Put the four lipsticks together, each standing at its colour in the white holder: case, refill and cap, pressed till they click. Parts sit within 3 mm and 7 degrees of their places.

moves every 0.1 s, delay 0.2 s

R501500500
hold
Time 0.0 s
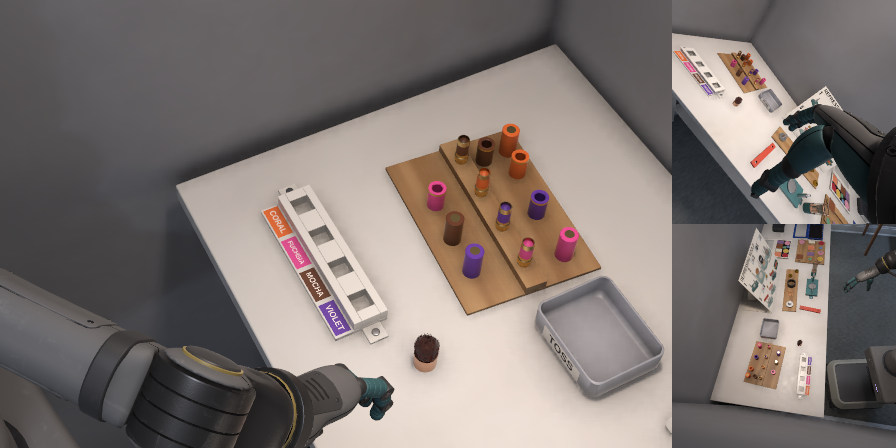C553 R501698347500600500580500560081t513490603i520589604m505590605e412655363

Ri501500500
Rm501500500
Ri502500500m502500500
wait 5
B505499500
B517497500
B533495500
B546492500
B555491499
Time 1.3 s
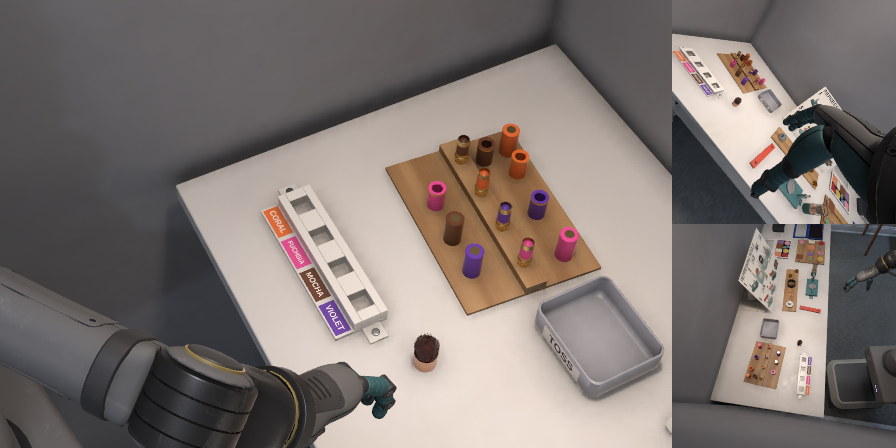C553 R504698348500600500580499560081t513490603i520589604m505590605e418655366

B557490499
B553491499
B542493500
B527496500
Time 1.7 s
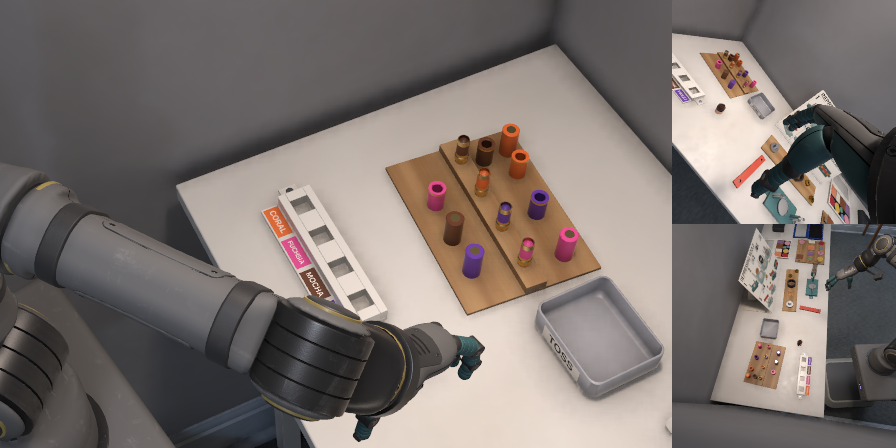C553 R525698359500600500580500560081t513490603i520589604m505590605e438655376

hold
hold
hold
hold
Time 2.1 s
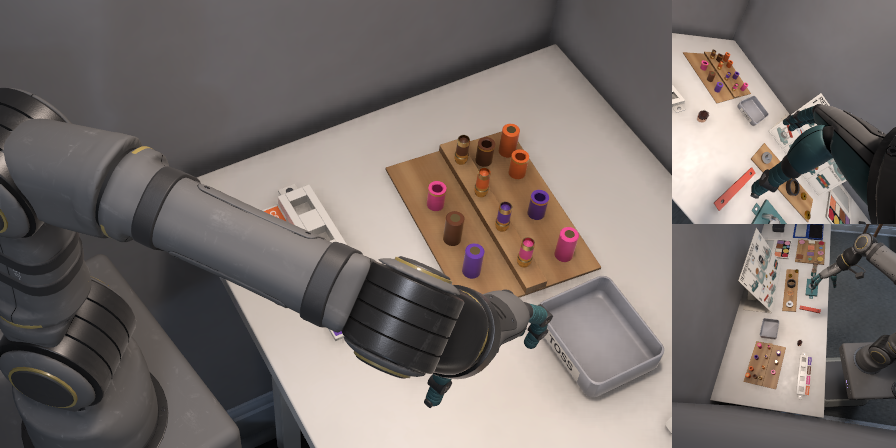C553 R533698364500600500580500560081t513490603i520589604m505590605e444655380

hold
R501500501
hold
hold
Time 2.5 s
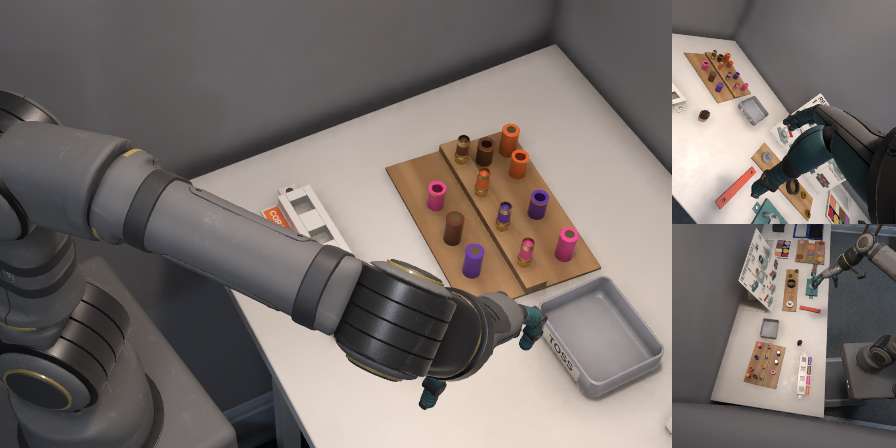C553 R533698363500600500580500560081t513490603i520589604m505590605e444655380

R503503509t500503501i500494501m500496500
R506506520500501500500t500509501i500488501m500491500
R510511537t500511501i500486501m500488500
R513515551500502500500t500512500i500488500m500488500
R515518561500503500500t500511500i500489500m500488500
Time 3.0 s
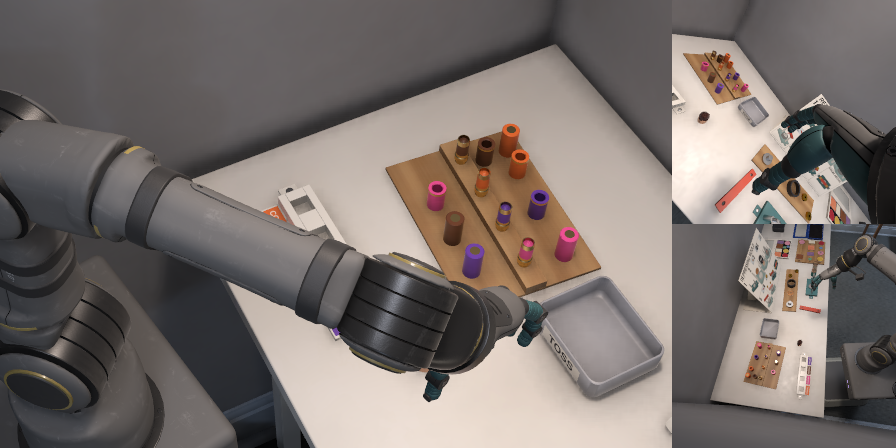C553 R534700368500600500580500560071t513497605i520578606m505582605e443655380

R517520568500503500500t500512500i500489500m500488500
R517521571500503500500t500513500i500489500m500488500
R517522573500503500500t500511500i500495500m500490500
R517522573500503500500t500504500i500496500m500495500
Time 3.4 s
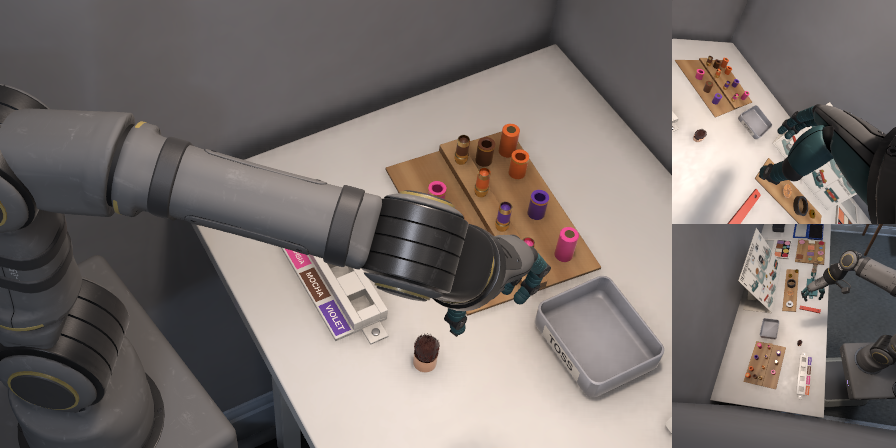C553 R538705386500600500582500557043t513510605i520565606m505567605e442655382

R518522573500504499500t500503500m500497500
R518522573501504499500t500501500i500497500
R518521573501504499500t500506499i500496499m500496499
R518521573501504500500t500501500i500499500m500499500
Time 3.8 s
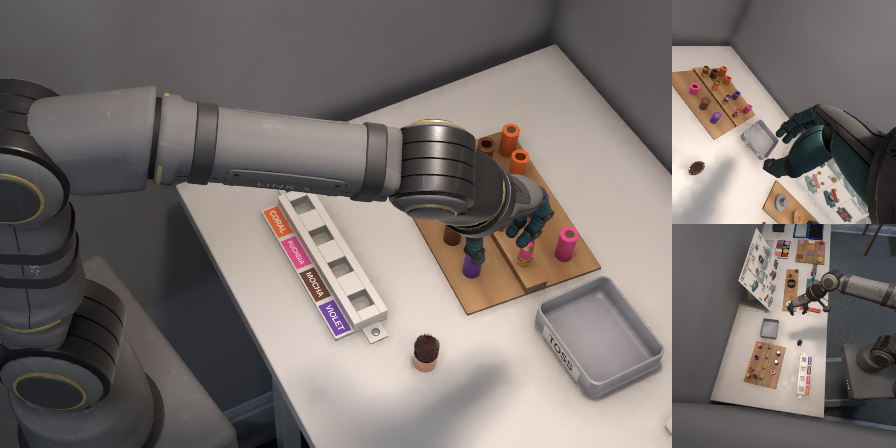C553 R544712408500600499584501554033t513516605i520561606m505562605e446655383

R517521573501504500500t500501500i500501500
R517522573501504500500
R517522573501504499500
R518522573500504499500
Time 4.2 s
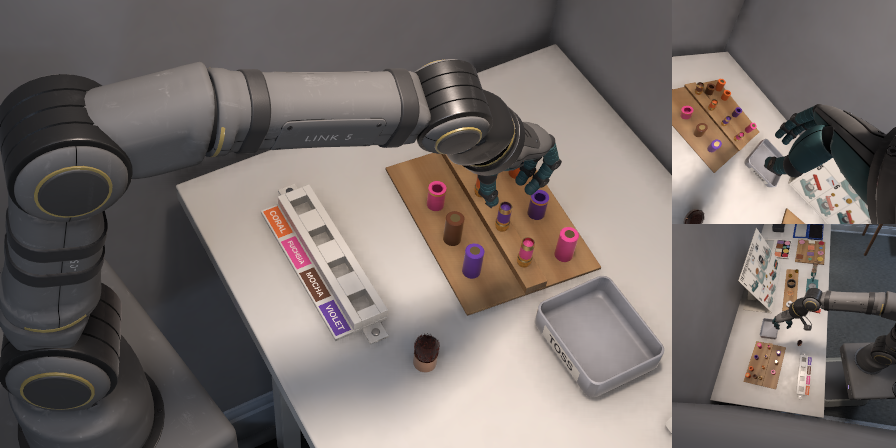C553 R549718430499600500586501551030t513518604i520560605m505560605e457657386

R518522573500504499500
R518523573500504500500
R517526571501504500500
R516532568501504499500
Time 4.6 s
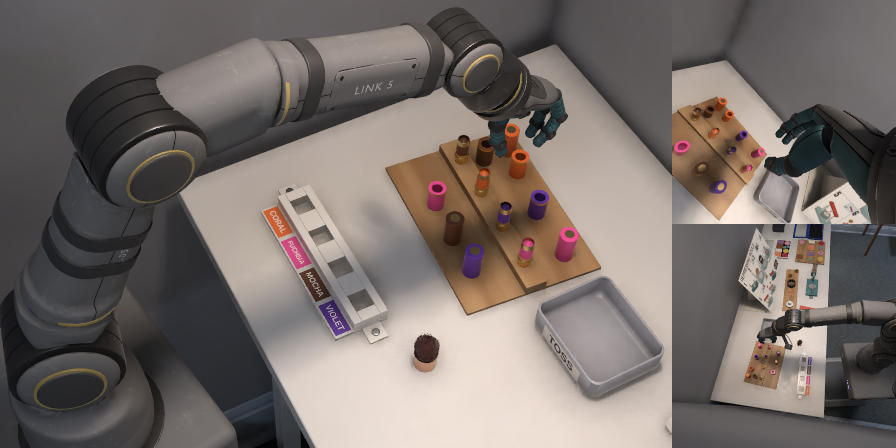C553 R554725451499600499588501547030t513518604i520561605m505560605e469662394

R515539563501504499500
R513549554500503499500
R511556544500503500500
R508557530500503500500
